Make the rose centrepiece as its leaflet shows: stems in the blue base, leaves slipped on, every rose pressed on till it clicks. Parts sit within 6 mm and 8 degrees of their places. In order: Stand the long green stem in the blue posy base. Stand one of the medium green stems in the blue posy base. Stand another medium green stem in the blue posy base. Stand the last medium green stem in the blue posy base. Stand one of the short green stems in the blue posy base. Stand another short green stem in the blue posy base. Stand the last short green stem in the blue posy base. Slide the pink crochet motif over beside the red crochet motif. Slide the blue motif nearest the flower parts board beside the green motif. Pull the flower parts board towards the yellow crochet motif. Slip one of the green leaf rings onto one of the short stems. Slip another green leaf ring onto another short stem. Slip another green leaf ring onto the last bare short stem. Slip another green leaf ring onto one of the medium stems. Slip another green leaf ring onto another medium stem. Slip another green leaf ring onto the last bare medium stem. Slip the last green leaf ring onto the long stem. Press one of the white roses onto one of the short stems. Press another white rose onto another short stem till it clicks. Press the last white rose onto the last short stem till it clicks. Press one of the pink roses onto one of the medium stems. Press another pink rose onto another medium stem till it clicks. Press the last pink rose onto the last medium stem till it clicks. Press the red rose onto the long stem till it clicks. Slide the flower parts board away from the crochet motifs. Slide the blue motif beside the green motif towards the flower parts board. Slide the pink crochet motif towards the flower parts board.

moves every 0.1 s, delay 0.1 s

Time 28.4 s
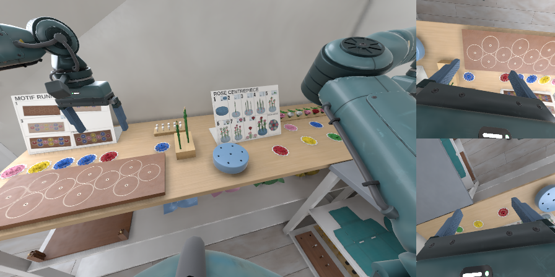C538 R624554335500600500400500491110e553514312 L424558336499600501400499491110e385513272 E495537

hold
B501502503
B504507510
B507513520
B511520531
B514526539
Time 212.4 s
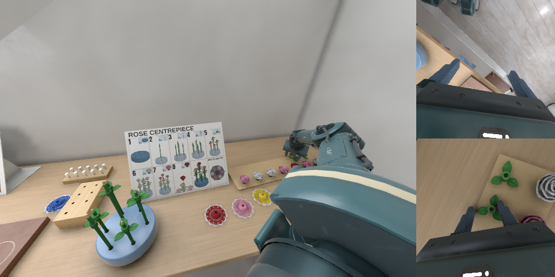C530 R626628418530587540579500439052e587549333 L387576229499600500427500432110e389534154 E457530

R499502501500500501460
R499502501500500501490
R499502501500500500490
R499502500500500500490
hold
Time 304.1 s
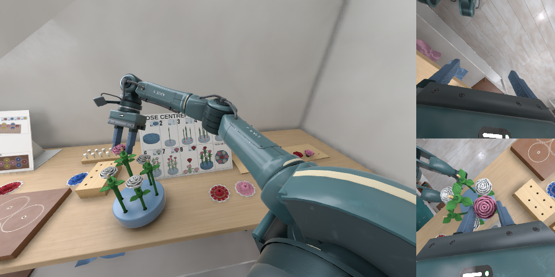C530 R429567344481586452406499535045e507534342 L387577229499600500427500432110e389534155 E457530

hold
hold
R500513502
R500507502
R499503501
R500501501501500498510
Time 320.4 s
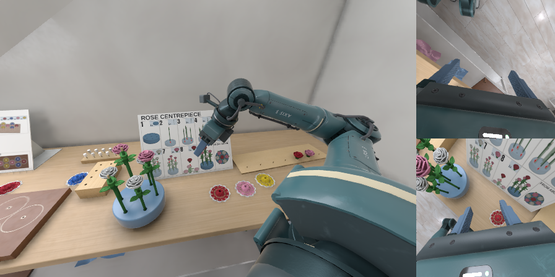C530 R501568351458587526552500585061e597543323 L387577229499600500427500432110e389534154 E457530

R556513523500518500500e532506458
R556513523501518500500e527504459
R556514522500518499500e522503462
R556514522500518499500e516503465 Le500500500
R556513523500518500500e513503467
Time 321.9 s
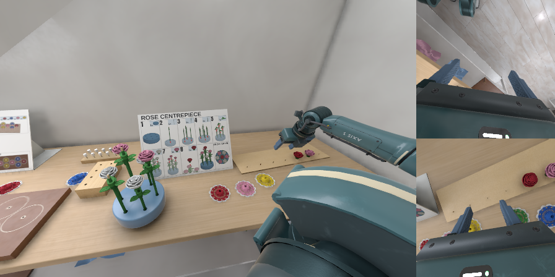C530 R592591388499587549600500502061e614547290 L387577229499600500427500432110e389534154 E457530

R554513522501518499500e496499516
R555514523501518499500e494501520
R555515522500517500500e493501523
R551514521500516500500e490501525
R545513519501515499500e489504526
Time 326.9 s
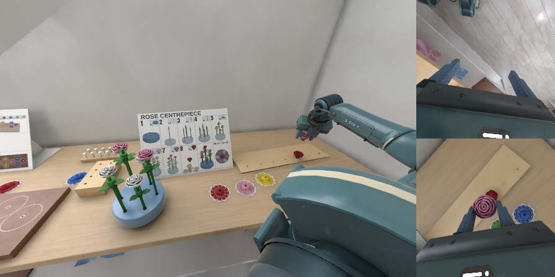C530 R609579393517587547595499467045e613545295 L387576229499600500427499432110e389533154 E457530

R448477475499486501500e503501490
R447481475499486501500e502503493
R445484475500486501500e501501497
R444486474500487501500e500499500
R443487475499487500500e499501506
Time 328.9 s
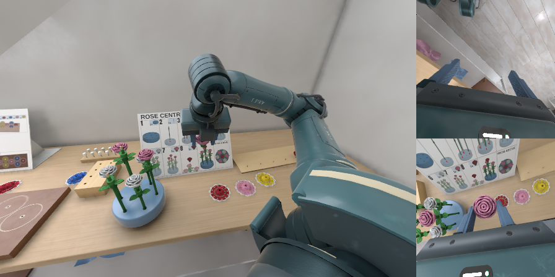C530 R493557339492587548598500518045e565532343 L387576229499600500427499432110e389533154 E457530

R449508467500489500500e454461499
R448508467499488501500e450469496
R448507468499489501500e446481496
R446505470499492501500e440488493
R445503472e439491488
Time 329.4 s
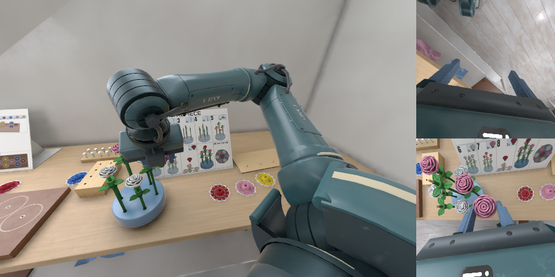C530 R466561321483587546593499536045e537515343 L387576229499600500427499432110e389533154 E457530

R449502475499503501500e442492483
R454500480500508501500
R463499486500510501500
R472498491500510501500e470492481
R481498495499508501500e482489484
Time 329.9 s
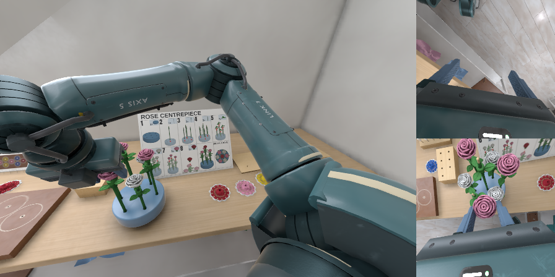C530 R442561310488587548597500526045e508510334 L387576229499600500427499432110e389533154 E457530

R488498497499506501500e489491488
R493500499500504500500e493496492
R495500500500502500500
R497499500500501500500
hold
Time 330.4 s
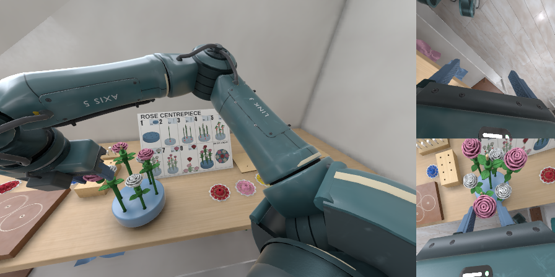C530 R437560309492587548598500517045e501506327 L387575229499600500427500432110e389533154 E457530

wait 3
R499500504
R497501509
R496501514
R495502516
R495502515
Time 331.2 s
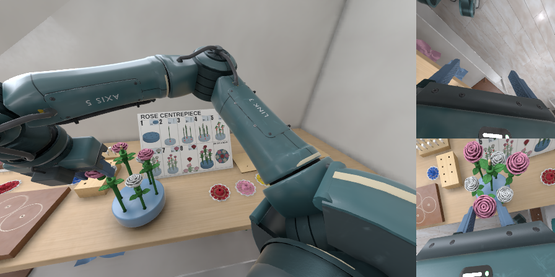C530 R435560314492587548599500517045e502508329 L387575229499600500427500432110e389533154 E457530

R496502512
R498502507
R499502504
R499502502
R500503501
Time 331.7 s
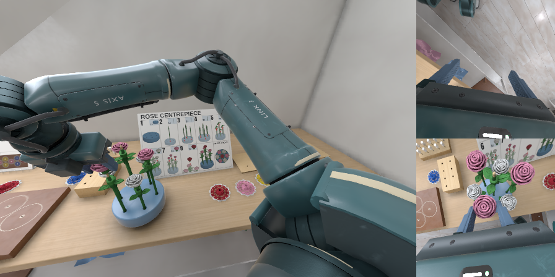C530 R434562318492587548599500517045e503509330 L387575229499600500427500432110e389533154 E457530

R500505500
R500505499
R500504499
R500503500
hold
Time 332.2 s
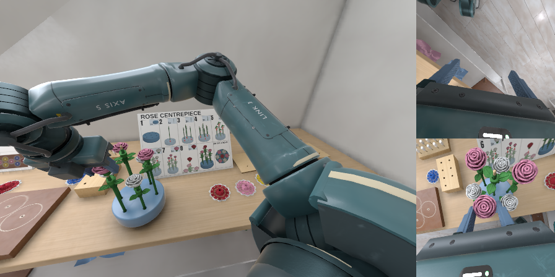C530 R434564318492587548599500517045e502510330 L387575229499600500427500432110e389533154 E457530

hold
hold
R500503500
R501506500
R501508500
R500508500
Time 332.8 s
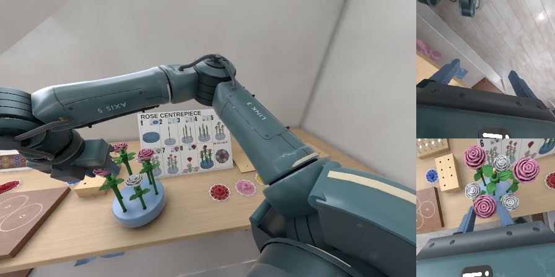C530 R434565318491587549599500517045e502511331 L387575229499600500427500432110e389533154 E457530

R500511500
R500514500
R501515501
R501516501
hold
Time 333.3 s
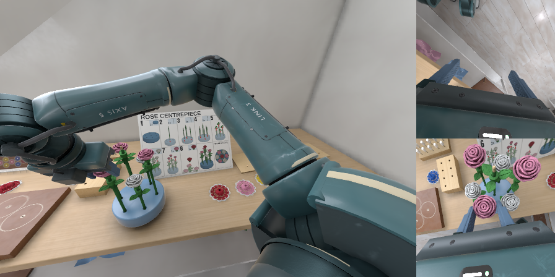C530 R434566318490586550599501517045e501511331 L387576229499600500427500432110e389533155 E457530

hold
R500510501497500498500
R500505501
R500502501
R501500501498500499510
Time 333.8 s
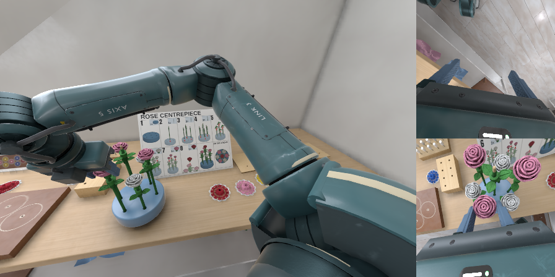C530 R434566318491587549599501517045e502511331 L387575229499600500427500432110e389533154 E457530

R501500500499500499504
hold
hold
R500499500500500500509
R501493497
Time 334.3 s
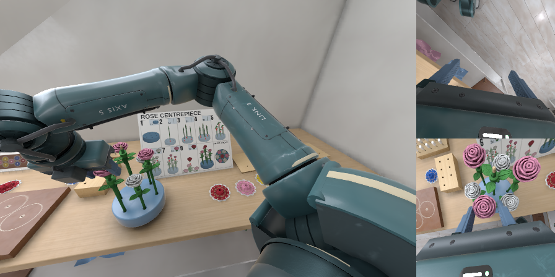C530 R434566318492587548599500517051e502511331 L387575229499600500427500432110e389533154 E457530

R503486493500499500500
R510478492500495500500
R520474497500489500500
R533477508500480500500
R542483520499474500500
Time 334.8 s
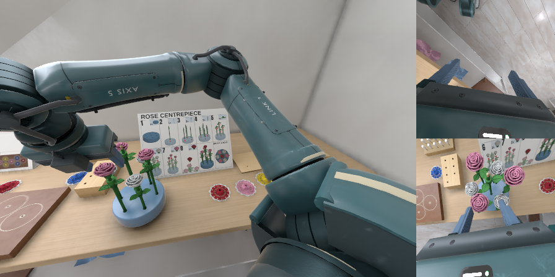C530 R440556316485587547596500529058e508507332 L387576229499600500427500432110e389533154 E457530

R546490528499473500500e576514526
R547495533500474499503e580522520
R544500537500477499500e577530512
R541505541500481500500e571534504
R540510543500486500500
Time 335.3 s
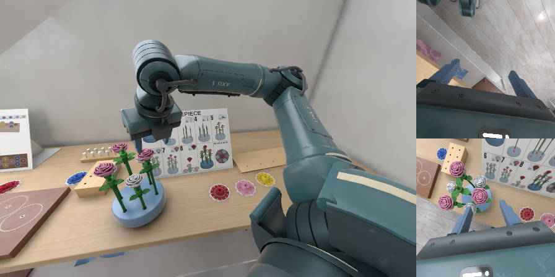C530 R464552333466587535572501569061e547516343 L387576229499600500427500432110e389533154 E457530

R539514544500489499500
R538516545500492499500
R538517545501494500500
R540517543501496500500
R542517540500496500500
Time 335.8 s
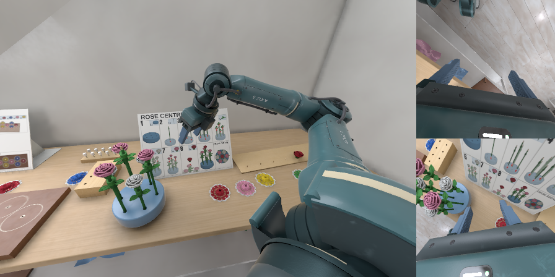C530 R485561357460587529559501580061e577534338 L387576229499600500427500432110e389533154 E457530

R544517537500497500500
R547516535501497500500
R550514532501497499500
R553513528500497499500
R554513524e520515476
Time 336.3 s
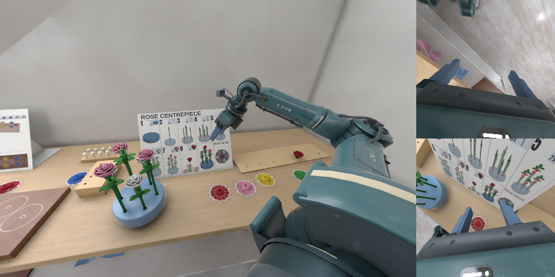C530 R514570378458587526554500584061e596545324 L387576229499600500427500432110e389533154 E457530

R556513521500500500500e518515477
R557513518500502500500e517515476
R557514515500504500500
R558516512500507500500
R558516511500510499500
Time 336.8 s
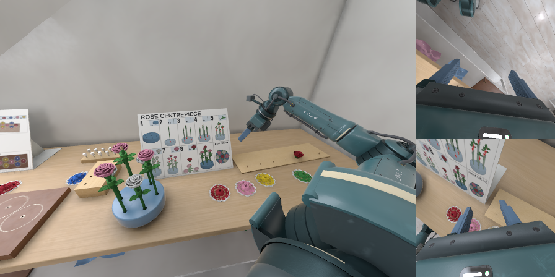C530 R542576386459587528557501582061e604551314 L387576229499600500427500432110e389533154 E457530

R558517509500514499500e511511477
R558519507500517500500e510511477
R558520507500519500500e509509477
R557520507500520499500e507507480
R557521507500521499500e505507484
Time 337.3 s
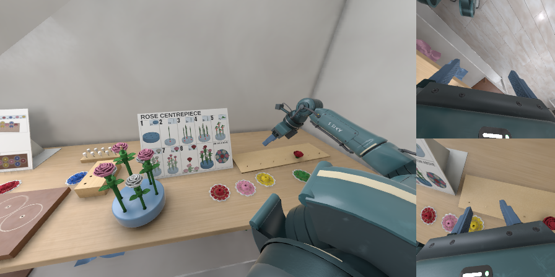C530 R573586391469587538578501562061e610556301 L387576229499600500427500432110e389533154 E457530

R558521508500520499500
R557520510500518500500
R556519512500515500500
R552519513501512499500e498501506
R546518514501508499500e495504511
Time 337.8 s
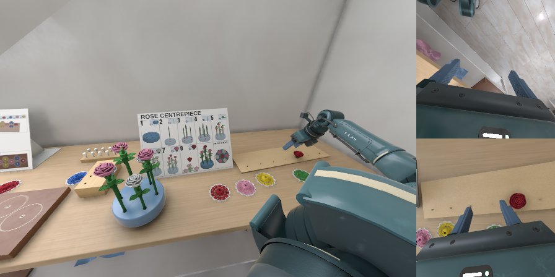C530 R604597396483587546594501533061e611557296 L387576229499600500427500432110e389533154 E457530

R536514513500504500500
R527511511500502500500
R518507508
R512505505
R507503504
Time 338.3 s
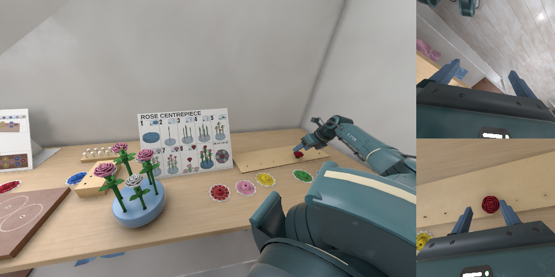C530 R620604402486587547596501528061e608558303 L387576229499600500427500432110e389533154 E457530

R504503502
R502501501
hold
hold
hold
hold
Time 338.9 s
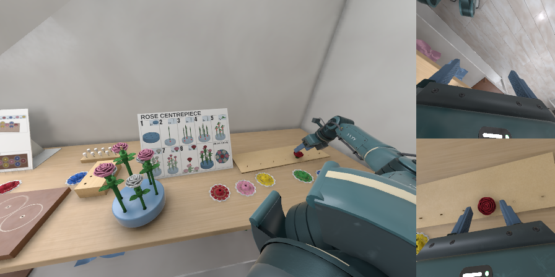C530 R622604403486587547596500528061e608557305 L387576229499600500427500432110e389533154 E457530

R499503501
R499507501
R499510502
R500513501
R500515501
R500515500
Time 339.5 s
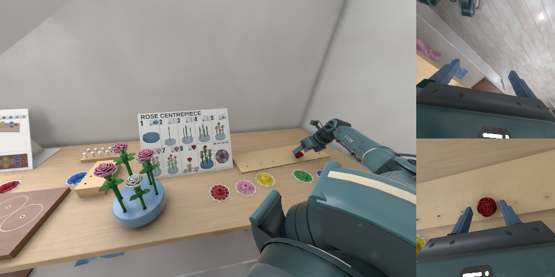C530 R622609403486587547596500528061e607558306 L387576229499600500427500432110e389533154 E457530

R500512500
R500508500
R500505500
R500503500
hold
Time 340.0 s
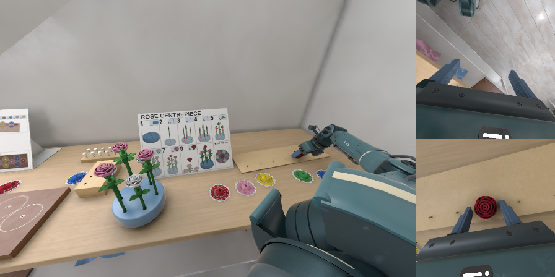C530 R622615403486587547596500528061e607559306 L387576229499600500427500432110e389533154 E457530

hold
R500500500500500500460
R500500500500500500460
R500500500500500500460
R500500500500500500460
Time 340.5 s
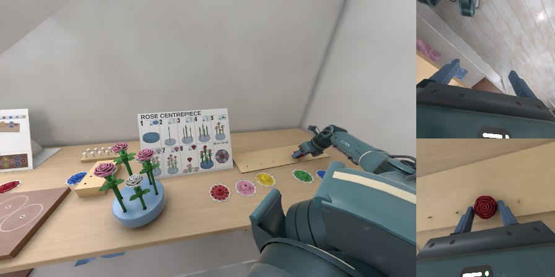C530 R622615403486587547596500528049e607559306 L387576229499600500427500432110e389533154 E457530

R500500500500500500490
R500500500500500500490
R500500500500500500490
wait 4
R500492500e500502498
R498484499
R486479494500499500500
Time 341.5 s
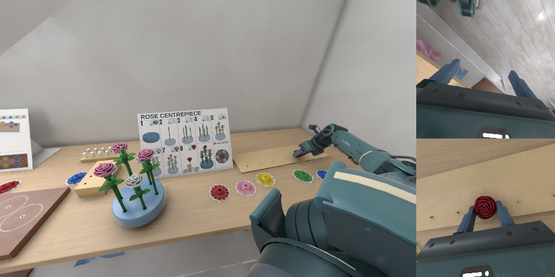C530 R621612403486587547596500528045e607559306 L387576229499600500427500432110e389533154 E457530

R472478488500497500500
R459478482500496500500e510501475
R451480478500495500500e509501476
R447481476500494500500e507500479
R445482476499493501500e505499483
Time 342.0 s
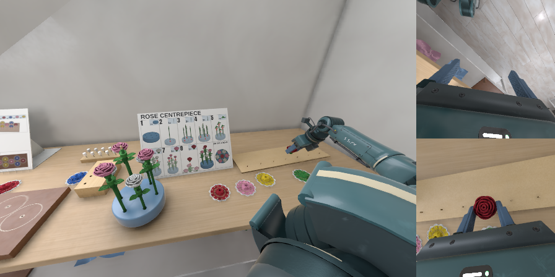C530 R599600393484587547594499535045e612559293 L387576229499600500427499432110e389533154 E457530

R445482477499493501500e503500489
R446482477499494501500e502500493
R446481476500494501500e501499496
R445481476500494500500e500498501
R445480477499494500500e499495508
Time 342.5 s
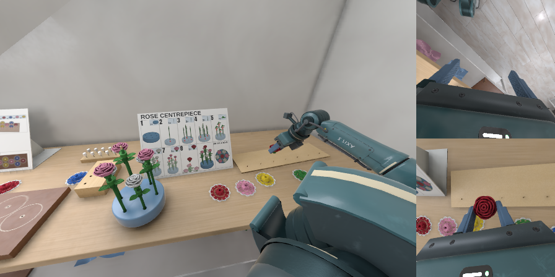C530 R570589380478587545589499545045e613558290 L387576229499600500427499432110e389533154 E457530

R446480478499493501500e498495512
R446480477499493501500e496495517
R446480477500494501500e494494521
R446480477500494500500e492492526
R446481477499494500500e489490532
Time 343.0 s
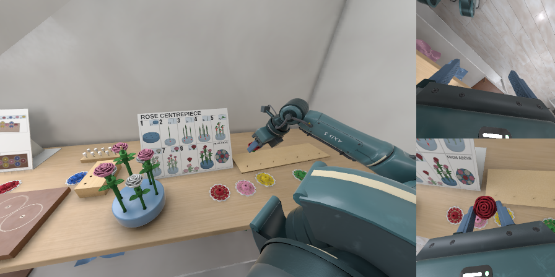C530 R541579368473587542584500554045e611555300 L387576229499600500427499432110e389533154 E457530

R446481477499494500500e486487536
R447482477500494500500e482486538
R447481477500494501500e475484541
R447480477499494501500
R447480477500494500500
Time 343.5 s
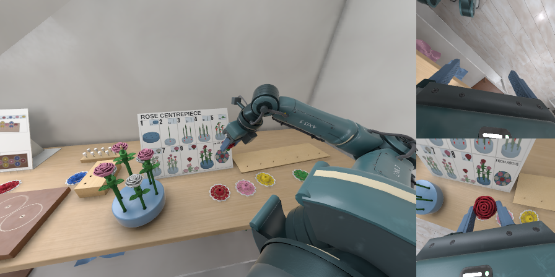C530 R512568355469587538577500563045e599546321 L387575229499600500427499432110e389533154 E457530

R446480477500494500500
R447481477500494500500
R447480477500493500500e450471532
R447480477500494501500
R446480477500495501500
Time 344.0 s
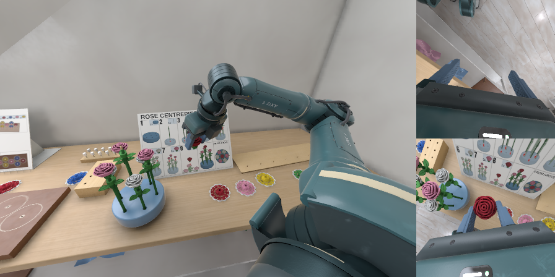C530 R484557343465587534570500571045e572532340 L387576229499600500427499432110e389533154 E457530

R446482477500496500500
R447483477
R450486478500501501500
R455489480500504501500e447478498
R464493484500506501500e457481494
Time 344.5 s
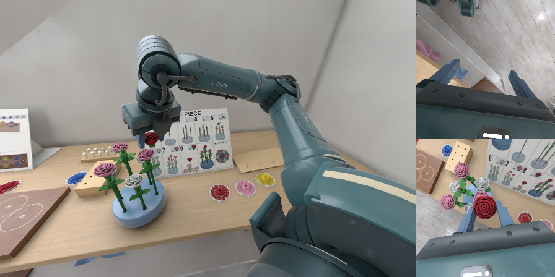C530 R456549330465587534570500572045e540519345 L387576229499600500427499432110e389533154 E457530

R473496487500507501500
R482497492500506500500
R488498495500504500500
R493499497500503501500
R496500498
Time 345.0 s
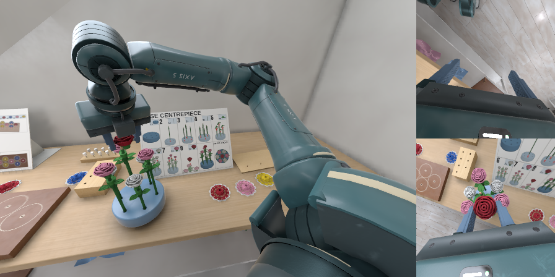C530 R447548326468587537576501565045e528514342 L387575229499600500427499432110e389533154 E457530

R498500499
hold
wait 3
R497500503
R493501507
R489501510
